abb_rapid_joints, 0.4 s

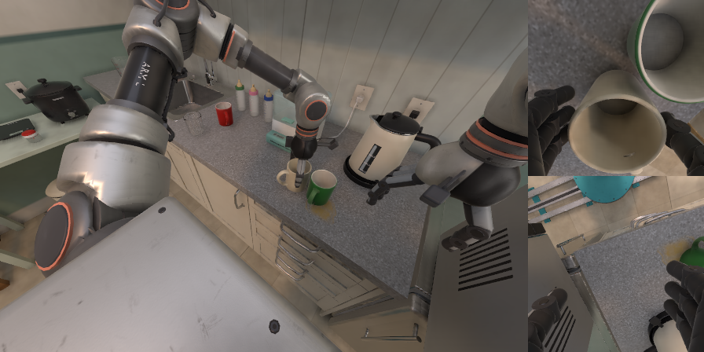R joints 140 21 -108 125 131 -69 14, 405 -53 219, 0 0 -100, 26 97 0, 103, tips 0 -62 145, 23 60 147, 0 59 146, -23 60 147. L joints -53 144 40 103 -64 61 -103, 509 223 70, 0 0 -100, -87 -50 0, 86, tips 0 53 145, 23 -51 147, 0 -51 147, -23 -51 147. Torso joints 678. Base. Camera 112 50 498, 53 43 -73, 63 -78 0
T_ROB_R: MoveAbsJ [139.7,20.8,-108.1,125.3,131.4,-68.7,13.7], vmax, fine, tool0;
T_ROB_R: g_MoveTo 103.4;
T_ROB_R: Set_thumb [0.0,-61.7,144.8];
T_ROB_R: Set_index [23.0,60.0,146.8];
T_ROB_R: Set_middle [0.0,59.4,146.5];
T_ROB_R: Set_ring [-23.0,59.9,146.9];
T_ROB_L: MoveAbsJ [-53.3,144.1,39.8,103.3,-64.3,60.6,-102.6], vmax, fine, tool0;
T_ROB_L: g_MoveTo 86.1;
T_ROB_L: Set_thumb [0.0,53.1,144.8];
T_ROB_L: Set_index [23.0,-50.5,146.7];
T_ROB_L: Set_middle [0.0,-50.8,146.8];
T_ROB_L: Set_ring [-23.0,-50.8,146.7];
Set_torso [678.3];
Set_base [0.0,0.0,0.0];

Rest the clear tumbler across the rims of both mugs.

T_ROB_R: MoveAbsJ [139.8,20.8,-108.1,125.4,131.4,-68.7,13.8], vmax, fine, tool0;
T_ROB_R: g_MoveTo 103.8;
T_ROB_R: Set_thumb [0.0,-61.3,144.7];
T_ROB_R: Set_index [23.0,60.4,146.7];
T_ROB_R: Set_middle [0.0,58.9,146.4];
T_ROB_R: Set_ring [-23.0,60.2,146.8];
T_ROB_L: MoveAbsJ [-48.8,143.0,41.0,103.0,-61.0,65.3,-104.5], vmax, fine, tool0;
T_ROB_L: g_MoveTo 103.9;
T_ROB_L: Set_thumb [0.0,62.0,144.8];
T_ROB_L: Set_index [23.0,-59.5,146.7];
T_ROB_L: Set_middle [0.0,-59.8,146.8];
T_ROB_L: Set_ring [-23.0,-59.9,146.7];
Set_base [0.0,0.1,0.0];
